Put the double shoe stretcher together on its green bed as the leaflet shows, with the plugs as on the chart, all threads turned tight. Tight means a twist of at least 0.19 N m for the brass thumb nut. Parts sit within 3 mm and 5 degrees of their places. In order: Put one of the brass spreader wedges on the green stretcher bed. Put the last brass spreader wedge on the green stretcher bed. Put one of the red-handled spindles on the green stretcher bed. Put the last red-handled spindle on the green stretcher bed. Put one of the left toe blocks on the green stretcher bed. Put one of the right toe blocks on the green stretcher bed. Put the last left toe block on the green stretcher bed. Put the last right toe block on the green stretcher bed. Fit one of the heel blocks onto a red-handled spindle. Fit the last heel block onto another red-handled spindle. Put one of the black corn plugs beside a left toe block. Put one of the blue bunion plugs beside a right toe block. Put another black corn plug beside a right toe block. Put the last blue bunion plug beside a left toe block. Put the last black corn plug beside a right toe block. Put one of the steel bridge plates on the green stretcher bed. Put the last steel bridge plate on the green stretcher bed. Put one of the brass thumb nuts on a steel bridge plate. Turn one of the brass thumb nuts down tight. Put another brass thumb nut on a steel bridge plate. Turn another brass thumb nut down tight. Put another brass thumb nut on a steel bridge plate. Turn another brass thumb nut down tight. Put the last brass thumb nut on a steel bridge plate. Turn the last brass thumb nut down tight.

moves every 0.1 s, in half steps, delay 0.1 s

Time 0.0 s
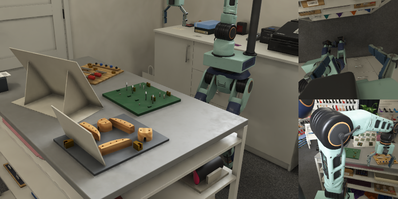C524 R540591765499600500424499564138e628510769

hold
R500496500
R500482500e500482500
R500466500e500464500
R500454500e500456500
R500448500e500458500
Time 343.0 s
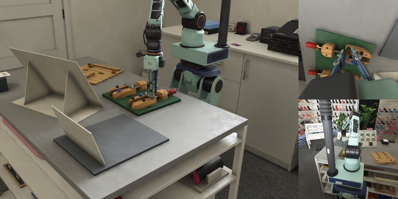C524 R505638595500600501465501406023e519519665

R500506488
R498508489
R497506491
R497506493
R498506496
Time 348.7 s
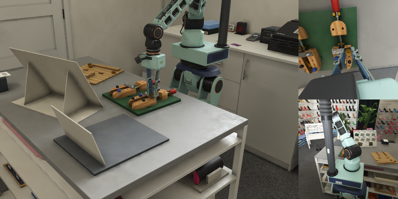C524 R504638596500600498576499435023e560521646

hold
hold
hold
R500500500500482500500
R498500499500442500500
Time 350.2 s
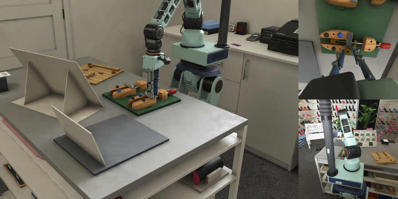C524 R504639595500600498549502587033e546515654

R500500500499398502500
R500500500499398502500
R498498499499396502500
R500498500499396502500
R500500500500398500500
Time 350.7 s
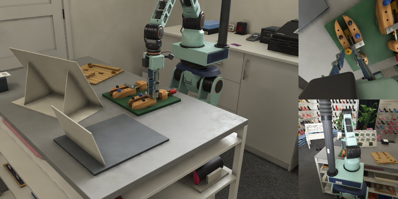C524 R504638595499600498446502584033e538514658

R500500500500398500500
R498500499499398502500
R499500502499396502500
R499500502499398502500
R500500500499398502500
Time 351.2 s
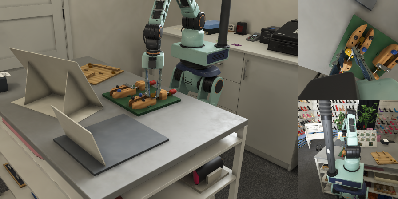C524 R504638595500600498400500502033e530515662

R500500500501398503500
R500500500501396503500
R500500500500396500500
R500500500500398500500
R500500500499398502500
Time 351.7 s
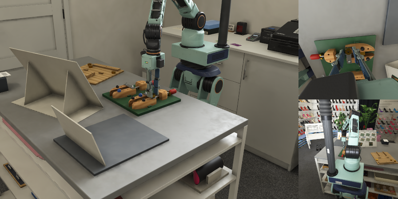C524 R504638595500600498443498418033e521516666

R500500500499398502500
R500500500499414502500
R498500499499454502500
hold
hold
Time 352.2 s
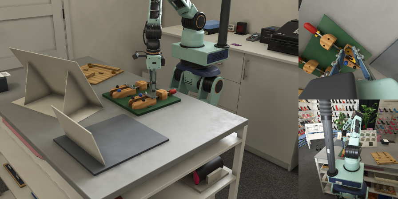C524 R504638595500600497508497400033e515519669

R499500502501500498480
hold
R500500500
hold
hold
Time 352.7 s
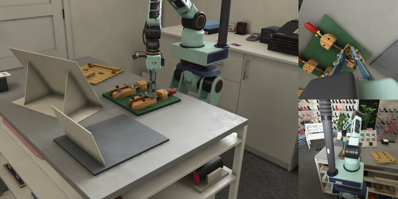C524 R504638595500600498508498400023e515519669

hold
R502500501500518500500
R502500501500558500500
R502500501501588498500
R502502501501602498500
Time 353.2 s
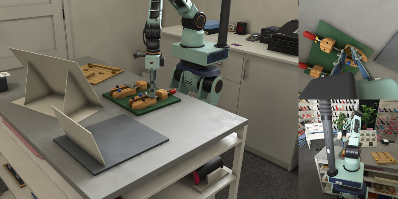C524 R504638595500600498480498402023e516518668

R503502499501604498500
R503502499501602498500
R503502499501602498500
R501502498501604498500
R501502498499602497500
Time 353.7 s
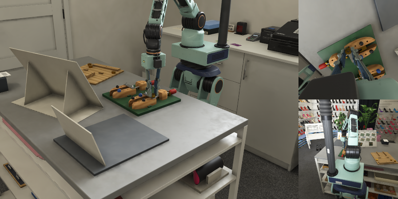C524 R504638596499600498411498454023e525515664

R501502498499602497500
R501502498501604496500
R501502498502602497500
R501502498501602498500
R501502498501604498500
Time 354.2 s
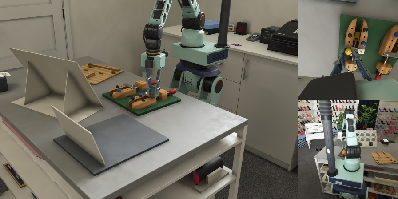C524 R504638595500600498417501556023e533514660

R501502498499604497500
R500502500499604497500
R500502500501604498500
R500502500501604498500
R500502500501604498500
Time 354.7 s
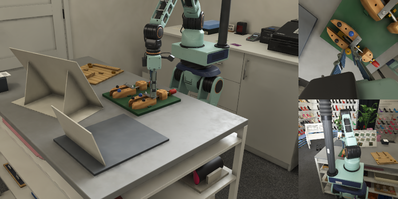C524 R504638595500600498501502600023e541514656

R502502501501604498500
R502502501501604498500
R502502501501604498500
R502502501502604497500
R502502501502604497500
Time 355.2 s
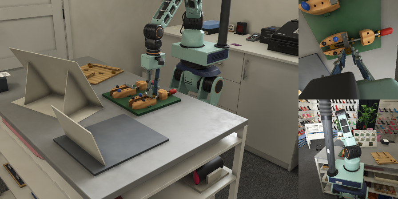C524 R504638595499600497584502555023e549516653

R502502501502602497500
R503502502502604497500
R503502502502602497500
R503502502502604497500
R503502502502586497500
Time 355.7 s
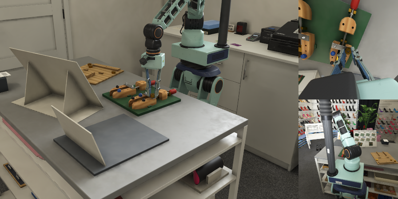C524 R504638595499600497592500461023e557519648

R504502501502546497500
hold
hold
R500500500500500500500
hold
hold
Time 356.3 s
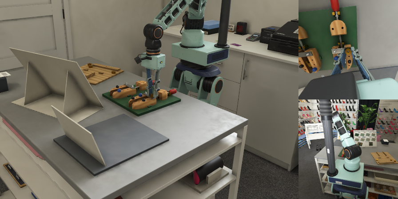C524 R504638595499600498576499435023e560521647

hold
R500500500500498500510
hold
R500500500500500500500
hold
hold
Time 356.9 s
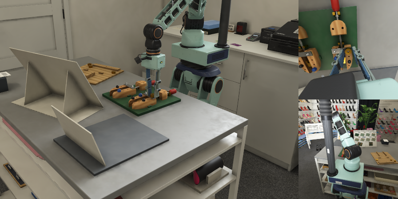C524 R504638595499600498576499435033e560521647

R502500501500472500500
R503504499500430500500
R502504501499404502500
R500502500499396502500
R500498500499396502500
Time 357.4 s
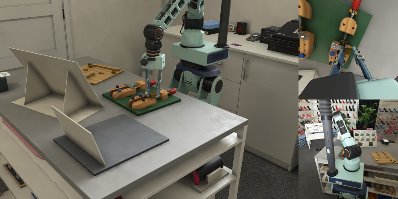C524 R504639595500600498599500483033e556519648

R500498500499396502500
R500498500499396502500
R500500500499398502500
R500500500499396502500
R499500502499398502500
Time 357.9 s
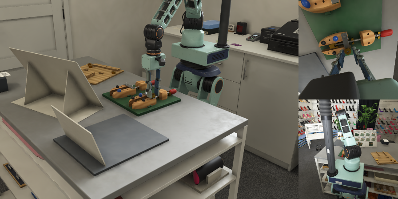C524 R505639595500600498569502573033e548516652

R500498500499396502500
R500500500500396500500
R500500500499396502500
R500500500499398502500
R500498500499396502500
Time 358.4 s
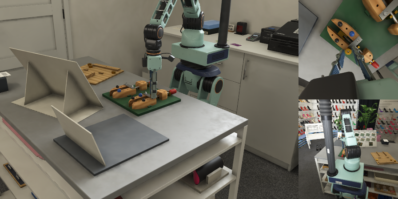C524 R505639595500600498477502597033e540514657

R498500499499398502500
R500500500499396502500
R500500500499396502500
R500500500499398502500
R499500502501400503500
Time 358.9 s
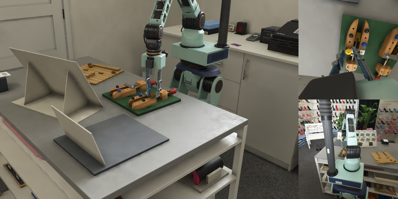C524 R504639595500600497406501535033e532514661

R500500500501398503500
R500500500500398500500
R498500499500396500500
R497500501499398502500
R500500500499396502500
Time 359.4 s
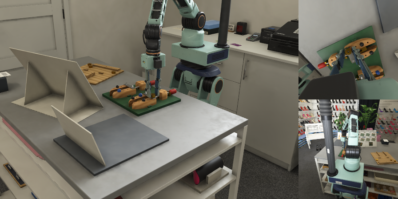C524 R504639595500600498419499442033e524516665

R502500501501396503500
R500500500501396503500
R500500500499398502500
R498500499499424502500
R500500500500466500500
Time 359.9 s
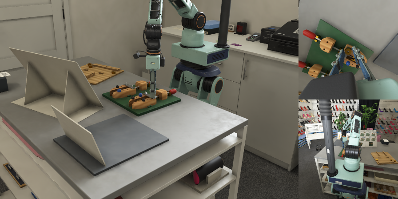C524 R504639595500600498493498400033e516518668

hold
R499500502500500500480
hold
hold
hold
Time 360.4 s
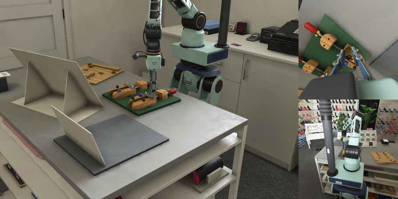C524 R504639595500600498508498400023e515519669

hold
hold
hold
R500500500500528500500
R500500500501570498500
R500500500501596498500
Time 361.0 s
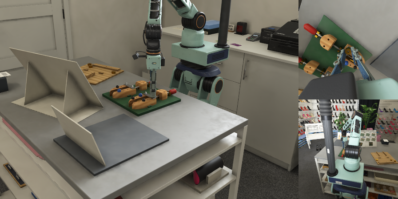C524 R504639595500600498500498400023e515519669

R500500500499604497500
R500500500501602498500
R501502498501602498500
R503502499501604498500
R503502499501604498500
